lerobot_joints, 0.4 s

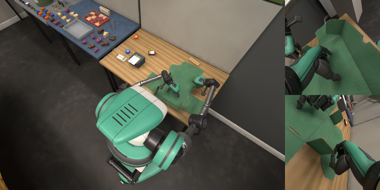R joints 75 12 -35 36 72 -69 -92, 724 -127 42, 39 1 -92, 4 100 2, 0, tips 17 40 105, 20 52 107, 6 44 68, -10 41 61, -22 40 55. L joints 56 20 -46 84 69 -77 -43, 532 -2 16, 2 0 -100, -10 99 0, 57, tips 15 3 125, 14 -96 125, 6 -44 74, -10 -41 66, -21 -39 59. Torso joints 206. Base. Camera -95 -187 1124, 37 31 -88, 59 -80 -4
{"right_j1.pos": 75.0, "right_j2.pos": 12.4, "right_j3.pos": -34.9, "right_j4.pos": 36.4, "right_j5.pos": 72.4, "right_j6.pos": -68.7, "right_j7.pos": -91.7, "right_grip.pos": 0, "right_thumb_x.pos": 16.7, "right_thumb_y.pos": 40.3, "right_thumb_z.pos": 105.1, "right_index_x.pos": 20.3, "right_index_y.pos": 51.8, "right_index_z.pos": 107.4, "right_middle_x.pos": 6.4, "right_middle_y.pos": 44.0, "right_middle_z.pos": 67.6, "right_ring_x.pos": -10.0, "right_ring_y.pos": 41.2, "right_ring_z.pos": 60.6, "right_little_x.pos": -21.6, "right_little_y.pos": 40.2, "right_little_z.pos": 54.9, "left_j1.pos": 56.3, "left_j2.pos": 19.6, "left_j3.pos": -45.6, "left_j4.pos": 83.9, "left_j5.pos": 69.4, "left_j6.pos": -77.5, "left_j7.pos": -42.6, "left_grip.pos": 60, "left_thumb_x.pos": 14.9, "left_thumb_y.pos": 2.8, "left_thumb_z.pos": 124.7, "left_index_x.pos": 14.4, "left_index_y.pos": -95.6, "left_index_z.pos": 125.3, "left_middle_x.pos": 6.1, "left_middle_y.pos": -43.5, "left_middle_z.pos": 74.0, "left_ring_x.pos": -9.6, "left_ring_y.pos": -40.7, "left_ring_z.pos": 65.6, "left_little_x.pos": -21.4, "left_little_y.pos": -39.4, "left_little_z.pos": 59.4, "t1.pos": 206.3, "forward.pos": 0.0, "left.pos": 0.0, "turn_left.pos": 0.0}

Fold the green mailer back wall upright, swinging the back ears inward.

{"right_j1.pos": 70.9, "right_j2.pos": 15.5, "right_j3.pos": -34.9, "right_j4.pos": 45.1, "right_j5.pos": 71.9, "right_j6.pos": -69.2, "right_j7.pos": -88.5, "right_grip.pos": 0, "right_thumb_x.pos": 17.6, "right_thumb_y.pos": 40.9, "right_thumb_z.pos": 104.7, "right_index_x.pos": 20.3, "right_index_y.pos": 49.8, "right_index_z.pos": 106.4, "right_middle_x.pos": 6.4, "right_middle_y.pos": 43.9, "right_middle_z.pos": 67.2, "right_ring_x.pos": -10.1, "right_ring_y.pos": 41.1, "right_ring_z.pos": 60.5, "right_little_x.pos": -21.0, "right_little_y.pos": 40.3, "right_little_z.pos": 54.9, "left_j1.pos": 55.3, "left_j2.pos": 19.4, "left_j3.pos": -45.9, "left_j4.pos": 82.5, "left_j5.pos": 69.1, "left_j6.pos": -76.0, "left_j7.pos": -44.2, "left_grip.pos": 59, "left_thumb_x.pos": 15.0, "left_thumb_y.pos": 1.7, "left_thumb_z.pos": 124.8, "left_index_x.pos": 15.4, "left_index_y.pos": -95.6, "left_index_z.pos": 125.3, "left_middle_x.pos": 6.1, "left_middle_y.pos": -43.6, "left_middle_z.pos": 74.0, "left_ring_x.pos": -9.6, "left_ring_y.pos": -40.7, "left_ring_z.pos": 65.7, "left_little_x.pos": -21.1, "left_little_y.pos": -39.4, "left_little_z.pos": 59.0, "t1.pos": 206.1, "forward.pos": 0.0, "left.pos": 0.1, "turn_left.pos": 0.0}
